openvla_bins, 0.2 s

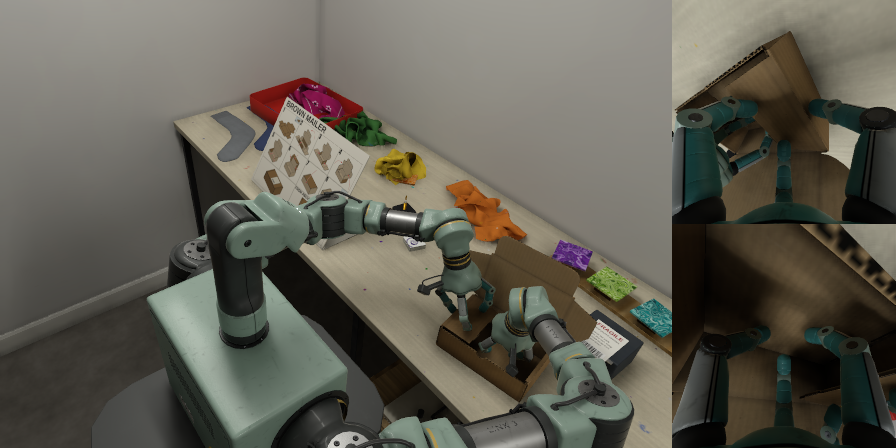R 388 284 1190, 6 52 85, -72 -57 39, 41, tips 0 -26 147, 24 22 147, -23 13 146. L 307 213 1194, 26 85 45, -68 -17 71, 62, tips 0 39 140, 33 -22 141, -33 -19 140. Base. Camera 984, 3 -77 -63

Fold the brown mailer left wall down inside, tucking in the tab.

128 128 128 128 128 128 94 128 128 128 128 128 128 128 128 128 129 134 132 145 116 142 112 128 128 128 129 129 128 128 128 128 128 128 128
